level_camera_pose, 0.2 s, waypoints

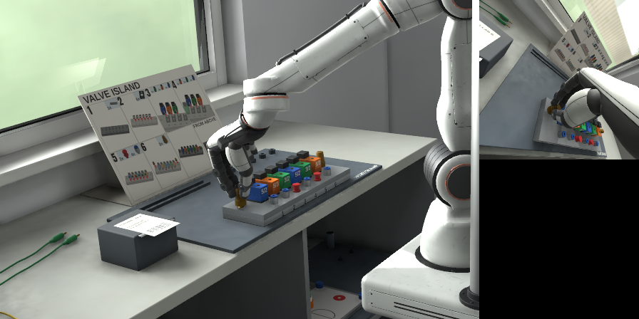R -47 575 1665, 11 97 23, -63 -11 77, 7, tips 20 50 176, 34 76 177, 9 82 179, -15 61 79, -31 59 72. Base. Camera 656, -2 29 96, 100 8 0
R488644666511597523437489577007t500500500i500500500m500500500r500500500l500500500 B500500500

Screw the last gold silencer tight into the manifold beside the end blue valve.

R488644667513596525471479593000t503512496i498494498m499491495l501500501
